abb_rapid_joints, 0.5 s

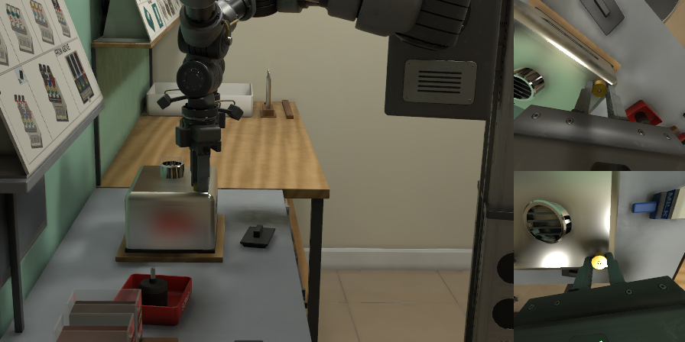R joints 92 11 -109 91 -71 1 146, 521 -92 907, 0 0 -100, 41 -91 0, 25. L joints 104 3 -129 101 -50 7 -139, 485 75 910, 0 0 -100, -58 82 0, 26. Torso joints 779. Base. Camera 101 1509 1333, 18 -95 -26, -98 -19 2
T_ROB_R: MoveAbsJ [91.9,10.8,-108.9,90.8,-71.4,1.4,145.8], vmax, fine, tool0;
T_ROB_R: g_MoveTo 25.3;
T_ROB_L: MoveAbsJ [104.2,3.3,-129.0,101.1,-50.3,7.1,-139.3], vmax, fine, tool0;
T_ROB_L: g_MoveTo 25.8;
Set_torso [778.8];
Set_base [0.0,0.0,0.0];

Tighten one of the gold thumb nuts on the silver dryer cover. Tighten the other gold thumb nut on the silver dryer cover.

T_ROB_R: MoveAbsJ [91.7,10.8,-108.5,90.7,-71.8,1.3,147.9], vmax, fine, tool0;
T_ROB_R: g_MoveTo 40.3;
T_ROB_L: MoveAbsJ [104.2,3.2,-129.0,101.1,-50.2,7.1,-139.7], vmax, fine, tool0;
T_ROB_L: g_MoveTo 15.8;
